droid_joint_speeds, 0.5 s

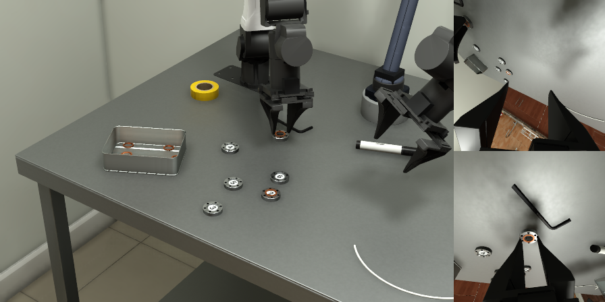R joints 51 -7 134 36 90 -1, 217 -109 21, 19 22 -96, -79 61 -1, 28. L joints 20 -32 140 36 74 19, 262 163 98, 45 -46 -77, 21 89 -40, 75. Camera 1264 657 771, -64 -56 -53, -65 76 0

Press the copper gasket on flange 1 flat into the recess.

[-0.02, 0.07, -0.10, 0.03, -0.04, -0.02, 0.81, 0.00, 0.00, 0.00, 0.00, 0.00, 0.00, 0.00]
